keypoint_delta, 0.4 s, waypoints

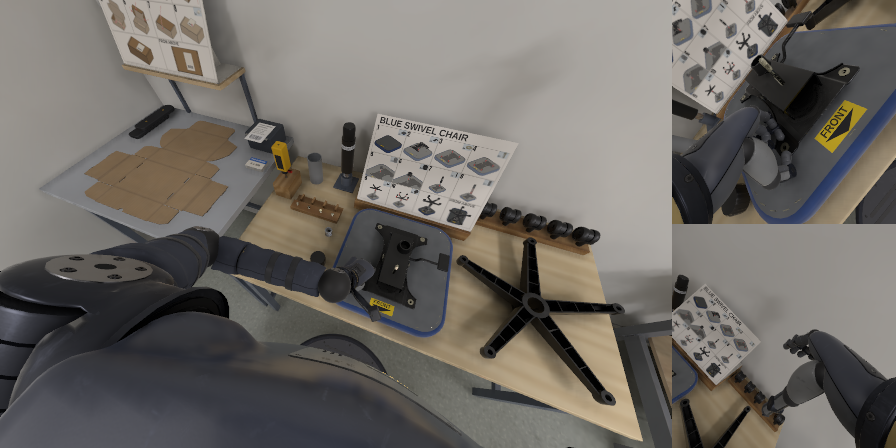R 525 194 222, 1 94 35, 2 -35 94, 94, tips 15 -8 124, 21 101 125, 4 101 125, -13 102 122, -27 99 105. L 76 677 225, -1 100 0, -67 0 -74, 9, tips 18 -29 107, 18 -63 108, 6 -43 68, -10 -42 59, -22 -39 54. Base. Head 21 57. Camera 728, 0 84 55, 100 0 0

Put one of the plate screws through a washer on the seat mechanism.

R500500500500502496500499504t500500500i500500500m500500500l500502499 L500495500496500497502500503t500500501i500500500m500500501r500501502l500500501 B500500500 E499500
